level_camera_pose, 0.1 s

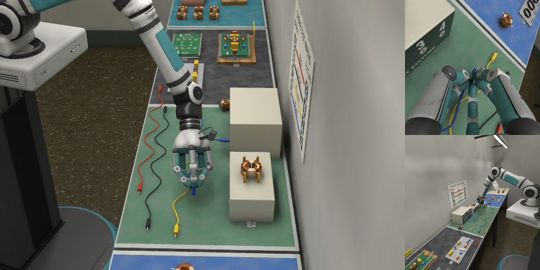R -38 970 1219, 5 72 -70, -96 22 15, 12, tips 0 -14 145, 11 -4 144, 8 11 145, -8 12 145, -13 -5 145. Base. Camera 1037, -1 55 83, 100 1 0
R491743555505572430404522515012t500500500i500500500m500500500r500500500l500500500 B500500500

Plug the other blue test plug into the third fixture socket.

R490741555521571433403523494010t500501500i499501500m499499500r500499500l502501499
